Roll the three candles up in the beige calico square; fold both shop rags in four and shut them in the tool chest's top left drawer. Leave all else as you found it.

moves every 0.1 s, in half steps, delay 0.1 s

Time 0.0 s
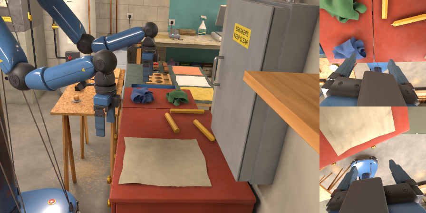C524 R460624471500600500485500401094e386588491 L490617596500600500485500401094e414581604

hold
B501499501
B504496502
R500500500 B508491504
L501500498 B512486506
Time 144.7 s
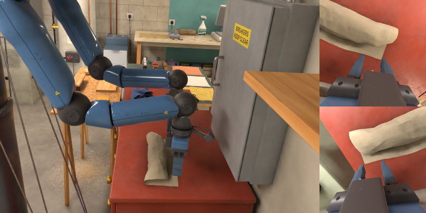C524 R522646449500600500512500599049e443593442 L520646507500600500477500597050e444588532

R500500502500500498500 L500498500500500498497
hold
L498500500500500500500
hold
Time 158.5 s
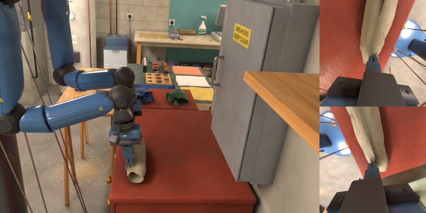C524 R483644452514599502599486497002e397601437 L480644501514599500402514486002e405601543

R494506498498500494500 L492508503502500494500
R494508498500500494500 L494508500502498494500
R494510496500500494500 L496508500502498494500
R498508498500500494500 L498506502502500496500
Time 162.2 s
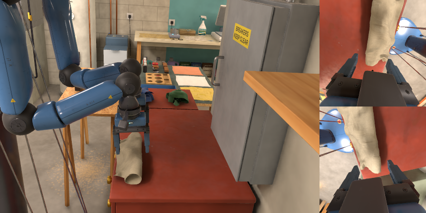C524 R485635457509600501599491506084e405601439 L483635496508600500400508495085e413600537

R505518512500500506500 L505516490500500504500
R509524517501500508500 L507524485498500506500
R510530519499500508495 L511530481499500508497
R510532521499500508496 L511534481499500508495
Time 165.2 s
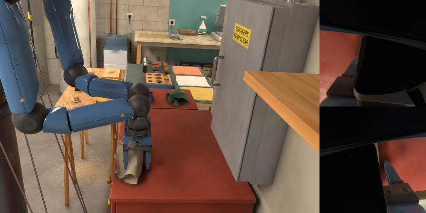C524 R488656463500600500600500506064e411601440 L486655490499600499400499495064e419598533

hold
hold
R502500500500500500496 L502504500500500498496
hold
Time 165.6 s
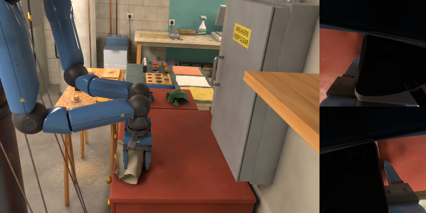C524 R488656463500600501600500506064e412601440 L486655490499600499400499495058e420598533

L500504502502500498497
hold
R500502500500500500495 L502506502500500498500
hold
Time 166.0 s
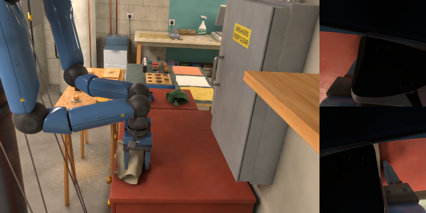C524 R488656463500600501600500506055e412601440 L486655490499600499400499495057e419598533

R502500500500500500496 L500504502500500498496
R502500500
R502502500500500500497 L502506502500500500496
hold
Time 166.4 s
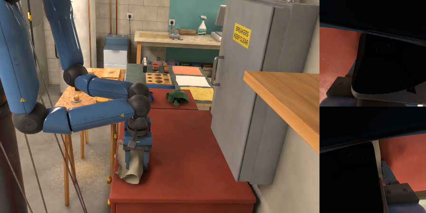C524 R488656463500600501600500506048e412601440 L486655490499600499400499495053e419598534

hold
R502500500500500500496 L500506500502500498496
hold
R500500500500500500497 L502506502
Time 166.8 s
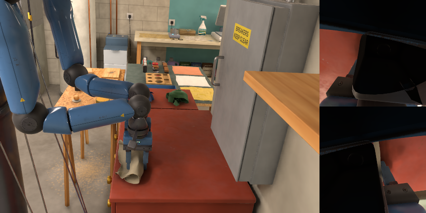C524 R488656463500600500600500506046e412601440 L486655490499600500400499495052e420598533

hold
L502506502500500498496
hold
L502506502500500498506
hold
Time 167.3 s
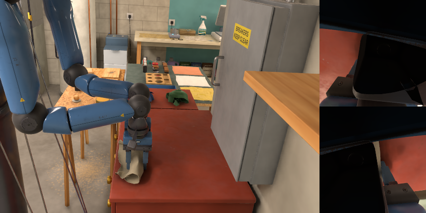C524 R488656463500600500600500505046e412601440 L486655490499600500400499495051e419598533

L500506502500500500506
hold
hold
R502500502 L502504502
R502498502500500500497
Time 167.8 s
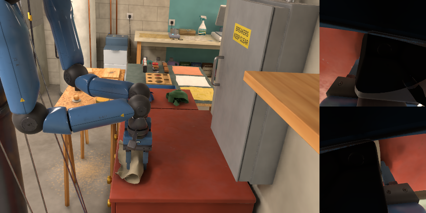C524 R488656463500600500600500506045e412601440 L486655490499600499400499495050e420598533

R504496500500500500497 L504502502500500498506
R504494500500498500496 L504498502
R506494502 L506496502500500498506
R506492502 L506492500500500500506
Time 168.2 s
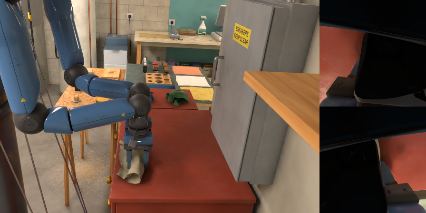C524 R489655463500600500600500506045e412601441 L487655490500600499400500494046e420598533

R504490500500500500506 L504492500500500500506
R504490500 L504492500
R504492500 L504492500
R504494500 L504492500
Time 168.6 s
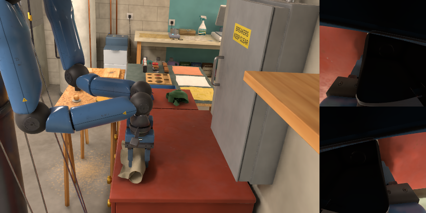C524 R490653463500600500600500506045e413601441 L488653490500600499400500494045e421598533

R502494500 L504494500
L502496500
R500498500
hold
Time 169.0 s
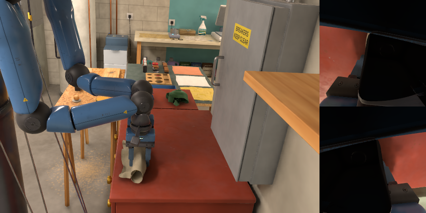C524 R490653463500600500600500506045e414601441 L488652490500600499400500494045e421597533

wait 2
R504498500 L504498500
R508496499 L508496499
R514492499 L516492499
R522490498 L522490498
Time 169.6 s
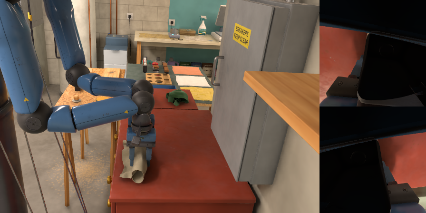C524 R491652463500600500600500506045e415600441 L489652490500600499400500494045e422597532

R528488498 L528488498
R530486498 L532488497
R532486497500500500497 L532488497502502500497
R532488495 L532488495
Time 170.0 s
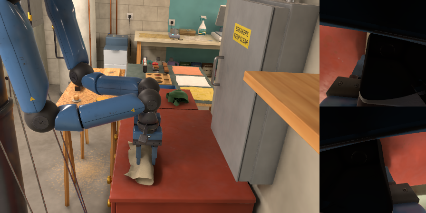C524 R498649463499600500600501506041e422599443 L496649489500600499400500495042e428595529

R532488495 L532488495500500500500
R530488496500500500508 L530488498
R518494499 L518492499
hold
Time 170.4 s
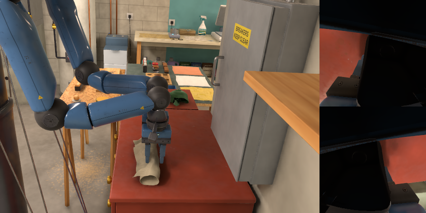C524 R504647462499600501600501506038e427598444 L503647489499600500400499495039e433592527

hold
hold
hold
L500500500500500500503
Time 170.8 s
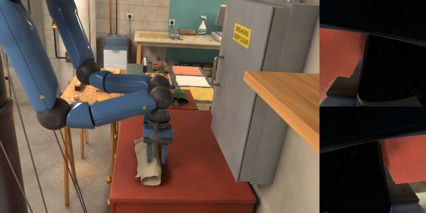C524 R504647462499600500600501506039e427598444 L503647489500600500400500495039e433592527

R502500500500500500506 L500500500500500500508
R500496500 L500496502
R498490498500500500512 L498492502500500500519
R497486492 L496486506
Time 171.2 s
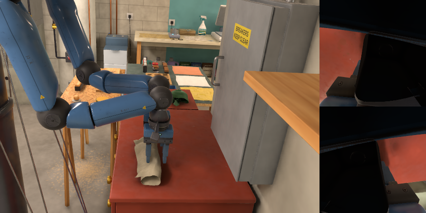C524 R504647462499600500600501506051e427598444 L503646489500600500400500495044e433592528

R497480486500500500510 L495480514500500500516
R494478476 L492478523
R495480468500500500506 L491480533500500500507
R495484462 L489484541
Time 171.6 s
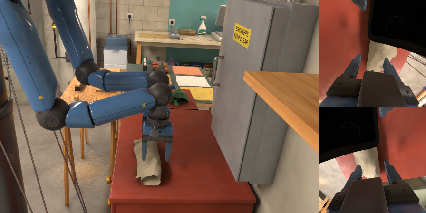C524 R504642458499600501600501506073e427598442 L501642493500600500400500495073e431594530

R495486460500500500505 L489486543500500500504
R497488460 L489490541
R497490464 L493490537
R496494472 L492492529
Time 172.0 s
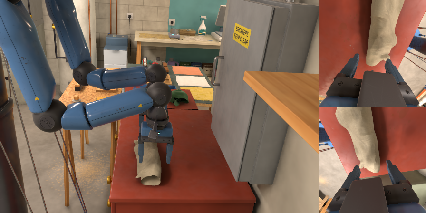C524 R503640450500600501600500506078e426599441 L500640501500600499400500495078e428595533

R499496482 L495494518
R499496490 L499498510
L500500504500500500503
hold
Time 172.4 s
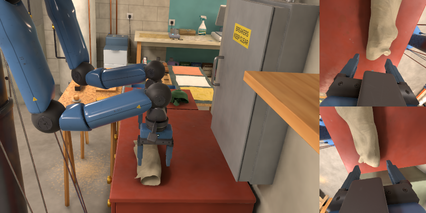C524 R502639446499600501600500506078e425599440 L499639505500600499400500495078e427596535

hold
hold
hold
hold
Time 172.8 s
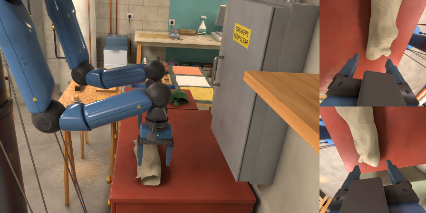C524 R502639445499600501600501506078e425599440 L499639505500600499400500495081e427596535

R500506500500500500503 L498506500
R498514500500500500507 L496512502500500500504
R496524498 L496524502
R496530498500500500509 L496532502500500500503
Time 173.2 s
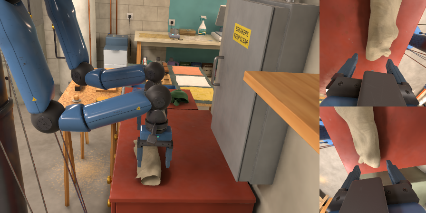C524 R502641445499600501600501506078e425599440 L498641506500600499400500495085e426596535

R496536498 L496536504
R498538498 L496538504
R498536498 L498536502
R498532500 L500532500
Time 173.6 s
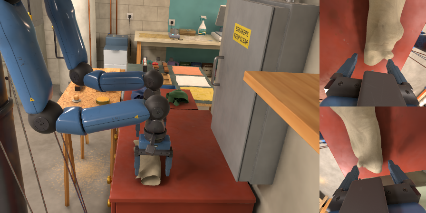C524 R501650445499600501600501506087e423599440 L498650506499600499400499495088e424597536

R500528500 L500528500
R500524500 L498524500
R500516500 L498516500
R498508500 L500508500
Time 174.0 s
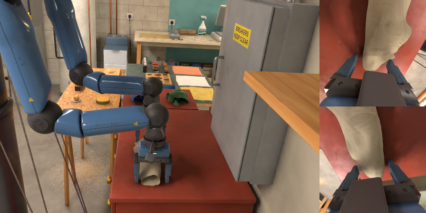C524 R501655445499600501600501506087e422599440 L497655506499600500400499495088e424597536

R500502500 L500504500
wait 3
R500500500500500500497 L500498500500500500497
hold
L500500498500500500490
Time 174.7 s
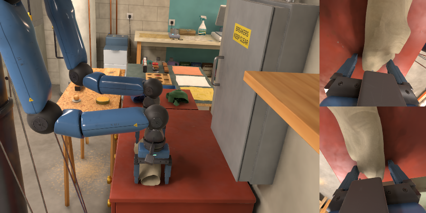C524 R501656445499600501600501506087e422599440 L497656506500600499400500495088e424597537

hold
R502498500500500500491
L502498500
R500500500
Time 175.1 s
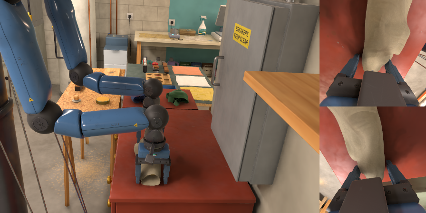C524 R502656445499600501600501506078e422599440 L497656506500600499400500495078e424597536

hold
R498500500500500500490 L498500500500500500491
R500500502
L500500500
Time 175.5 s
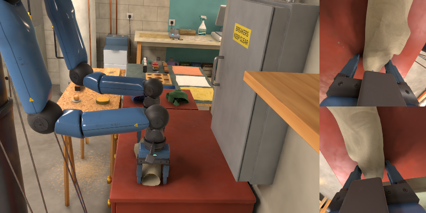C524 R502656445499600501600501506068e422599440 L498656506500600499400499495078e424597536

hold
hold
R500500500500500500491 L500500500500500500490
hold
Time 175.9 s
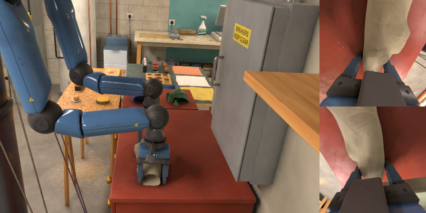C524 R502656445499600501600501506068e422599440 L498656506500600499400500495069e424597536

R502498500500500500490 L502498500500500500490
hold
hold
R500500502
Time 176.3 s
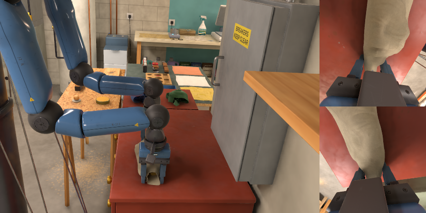C524 R502656445499600501600501506049e423599440 L498656506499600499400499495049e424597536

hold
R500500500
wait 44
R500500500500500500490 L500500498500500500490
hold
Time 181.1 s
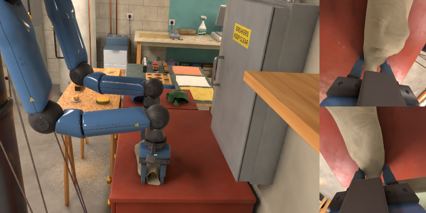C524 R502656445499600501600501506049e423599440 L498656506499600499400499495049e424597536

R502498502
hold
R500500500
hold
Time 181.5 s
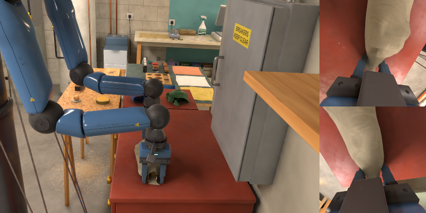C524 R502656446499600501600501506039e423599440 L498656506499600500400499495039e424597536

R500500500500500500490 L502500500500500500490
hold
hold
hold
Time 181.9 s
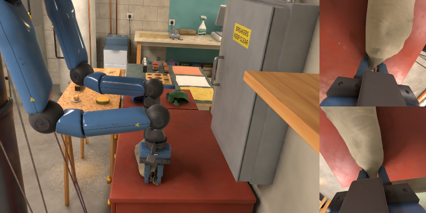C524 R502656445499600501600501506029e423599440 L498656506499600500400499495029e425597536

R500500500500500500490 L500500500500500500490
R502500502
hold
hold
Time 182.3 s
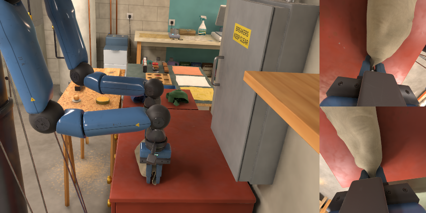C524 R503656446499600501600501506019e423599440 L498656506499600500400499495019e425597536

R500498500500500500490 L500498500500500500490
hold
R502500500 L502500498
hold
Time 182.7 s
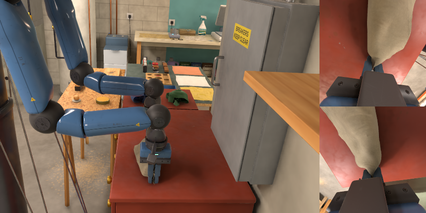C524 R503656446499600501600501506009e424599440 L499656506499600500400499495011e425597536

hold
R500500500500500500497 L500500500500500500496
hold
R500500502 L500500500500500500495
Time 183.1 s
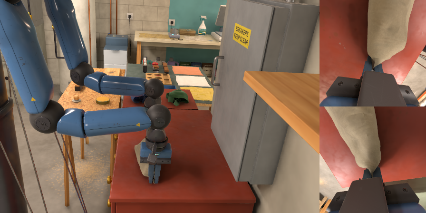C524 R503656446499600501600501506007e424599440 L499656506499600500400499495009e425597536

L500500500500500500495
hold
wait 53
R502498500 L502498500
R502496500 L502496500
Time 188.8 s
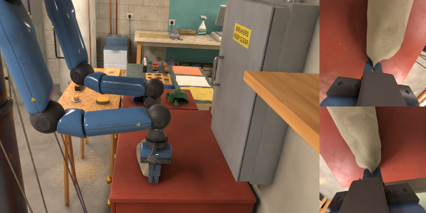C524 R503656446499600501600501506007e424599440 L499656506499600500400499495007e425597536

R502494500 L502494500
R504490500 L504492500
R506488500 L506488500
R508486499 L508486499
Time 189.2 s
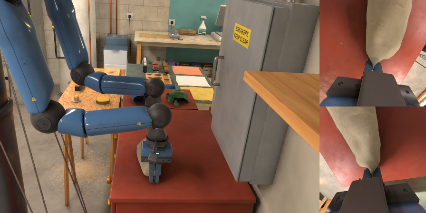C524 R504654446499600501600501506007e424599440 L499655506499600500400499495007e426597536

R512484499 L512484499
R516482499 L518482499
R520482498 L522482498
R524482498 L524482498
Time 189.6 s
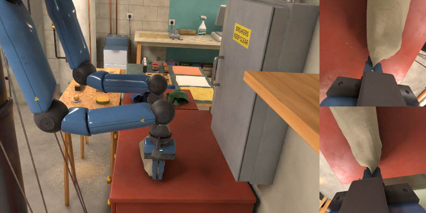C524 R506651446499600501600501506007e427598440 L502651505499600500400499495007e428596535

R524482498 L524482498
R524480496 L524482496
R524482496 L524482498
R524482498 L524480498
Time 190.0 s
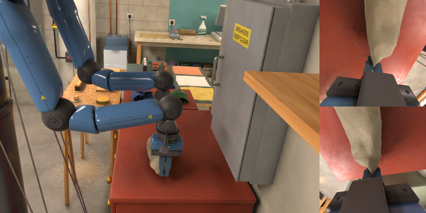C524 R512647445499600500600501506007e434596440 L508647505499600500400499495007e435593533

R522480498 L524480498
R522480498 L524480496
R520484498 L520484496
R518486497 L518486499
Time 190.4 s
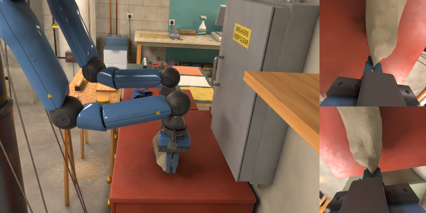C524 R517643444499600500600501506007e439594440 L514643504499600500400499495007e440590532

R512488497 L512490499
R508492499 L508492499
hold
hold
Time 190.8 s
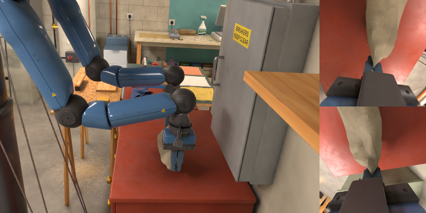C524 R520641444499600500600501506007e442593440 L516641504499600500400499495007e442589531

hold
hold
hold
R502498500500500496500 L502498500500500496500
R504498500501500492500 L504498500502500494500
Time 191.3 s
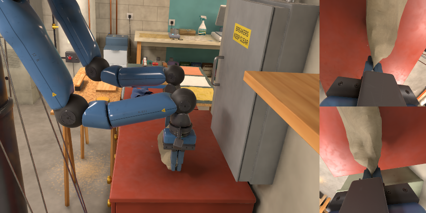C524 R520641444499600500600501506007e441594440 L516641504500600500400500495007e441589531

R506498500501500488500 L506500500501500488500
R508498499501500482500 L510498499501500482500
R512498499502500478500 L512498499500500478500
R514498499502500476500 L514498499502498474500
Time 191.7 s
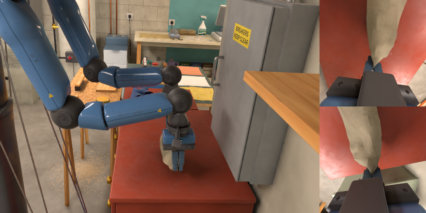C524 R522641444508600501599492506007e438595440 L518641504508600500400508495007e439591532

R514498497502502474500 L514498501502498474500
R514498497502502472500 L514498501502500474500
R516498497502500472500 L516498501502500474500
R516498497500500474500 L516498499500500472500
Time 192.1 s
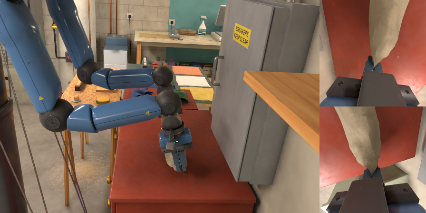C524 R525641443528596502596472505007e430598439 L521641504527596502404527495007e432594533

R514498499500500474500 L516498501500500472500
R514496499502500474500 L514498501502500474500
R514496499502500474500 L514498499502500474500
R514498499502500472500 L516498499502500474500
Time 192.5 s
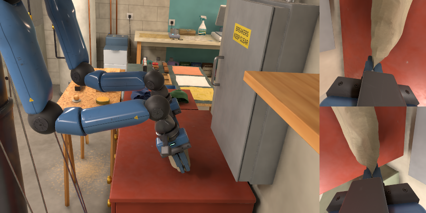C524 R528641443546589503589454505007e422599439 L525641504546589502412546495007e425597535

R514498499502500472500 L516496501502500474500
R514498499502500474500 L514498501502500472500
R514498499502500474500 L514498499502500472500
R514498499502500474500 L514498499500500474500
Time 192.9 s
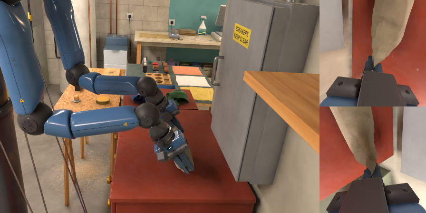C524 R532640443565576504576435504007e413601439 L529641504565576504424565496007e418599537

R512498499502500476500 L512496501500500476500
R510496499500500480500 L510498501500500480500
R506498500501500486500 L508498499501500486500
R504498500501500490500 L504498500501500492500
